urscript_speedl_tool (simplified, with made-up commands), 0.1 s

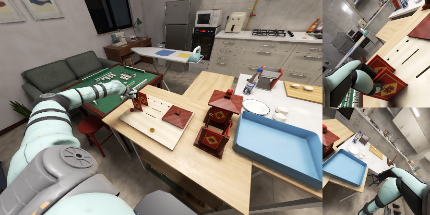R 449 182 17, 0 100 -1, 83 1 55, 81, tips 13 -10 103, 18 89 104, 3 90 105. L -212 489 610, 3 100 5, -48 6 -87, 3, tips 13 -29 104, 18 -44 106, 4 -45 106. Base. Head 33 38. Camera 610, -4 69 73, 100 6 0

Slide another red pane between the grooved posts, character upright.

right: speedl(in_tool([0.000, 0.000, 0.000, 0.00, 0.00, 0.00]), a=5)
right: rq_move(0)
right: set_thumb([0.000, 0.000, 0.000])
right: set_index([0.000, 0.000, 0.000])
right: set_middle([0.000, 0.000, 0.000])
left: speedl(in_tool([0.000, 0.000, 0.000, 0.00, 0.00, 0.00]), a=5)
left: rq_move(255)
left: set_thumb([0.000, 0.000, 0.000])
left: set_index([0.001, 0.021, -0.004])
left: set_middle([0.000, -0.011, -0.006])
set_base([0.000, 0.000, 0.00])
set_head([0.00, 0.00])
